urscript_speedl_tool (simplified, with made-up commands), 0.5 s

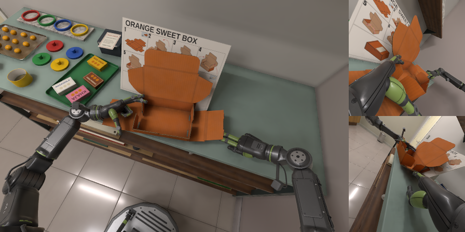R 286 649 185, -22 96 16, -80 -27 53, 57, tips 24 76 101, 27 143 98, 4 153 102, -9 38 59, -21 38 54. L -126 599 296, 83 12 -54, -55 19 -81, 96, tips 17 31 114, 28 -144 96, 21 -130 118, -10 -37 59, -21 -38 54. Base. Camera 1510, 6 89 46, 100 -6 0

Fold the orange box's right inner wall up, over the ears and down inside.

right: speedl(in_tool([0.052, 0.017, -0.032, 0.06, -0.01, 0.01]), a=5)
right: rq_move(101)
right: set_thumb([0.000, 0.000, 0.000])
right: set_index([0.002, 0.000, 0.000])
right: set_middle([0.000, 0.000, 0.000])
right: set_ring([0.000, 0.000, 0.000])
right: set_little([0.000, 0.000, 0.000])
left: speedl(in_tool([0.000, 0.000, 0.000, 0.00, 0.00, 0.00]), a=5)
left: rq_move(0)
left: set_thumb([0.000, 0.000, 0.000])
left: set_index([0.000, 0.000, 0.000])
left: set_middle([-0.001, -0.001, -0.002])
left: set_ring([0.000, 0.000, 0.000])
left: set_little([0.000, 0.000, 0.000])
set_base([0.000, 0.000, 0.000])
